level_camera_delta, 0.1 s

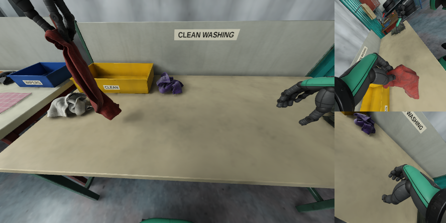R 376 233 245, -1 100 0, -5 0 100, 59, tips 15 10 124, 21 84 126, 4 84 126, -12 85 122, -28 87 109. L -261 48 332, 18 98 3, -97 18 -17, 3, tips 15 -36 126, 22 -54 127, 3 -54 127, -13 -48 122, -28 -49 109. Base. Head 3 32. Camera 1234, -1 68 73, 100 1 0

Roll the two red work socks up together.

R500500500500500500499t500500500i500500500m500500500r500500500 L511518496499503503497t502476491i498514495m501507496r500500500l500500500 B500500500
